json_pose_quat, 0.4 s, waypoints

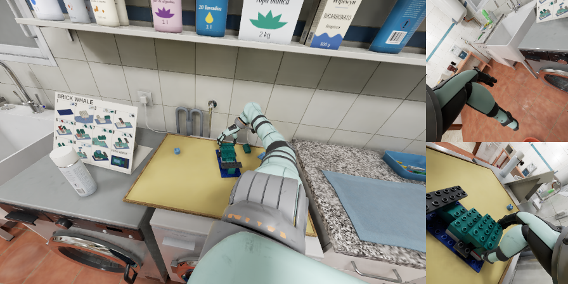R 227 -704 927, -2 1 -100, 84 54 -1, 59, tips 13 6 105, 20 77 106, 5 77 105. L 540 148 1095, 0 0 -100, -100 0 0, 81, tips 13 10 103, 18 -89 104, 3 -90 105. Base. Head -66 36. Camera 69 -82 1431, 28 -74 -61, -91 -41 7
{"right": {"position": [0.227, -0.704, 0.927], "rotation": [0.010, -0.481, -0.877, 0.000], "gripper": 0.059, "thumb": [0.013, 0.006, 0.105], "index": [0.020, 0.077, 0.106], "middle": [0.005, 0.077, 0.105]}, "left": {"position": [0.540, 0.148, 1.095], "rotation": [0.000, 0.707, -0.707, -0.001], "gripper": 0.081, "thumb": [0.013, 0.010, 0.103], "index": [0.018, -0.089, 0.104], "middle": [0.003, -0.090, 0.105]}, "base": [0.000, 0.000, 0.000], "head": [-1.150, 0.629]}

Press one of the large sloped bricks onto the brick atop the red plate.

{"right": {"position": [0.229, -0.704, 0.925], "rotation": [0.011, -0.481, -0.877, 0.001], "gripper": 0.045, "thumb": [0.014, 0.021, 0.103], "index": [0.020, 0.070, 0.106], "middle": [0.005, 0.071, 0.105]}, "left": {"position": [0.541, 0.148, 1.094], "rotation": [0.000, 0.707, -0.707, 0.000]}, "base": [0.000, 0.000, 0.001]}
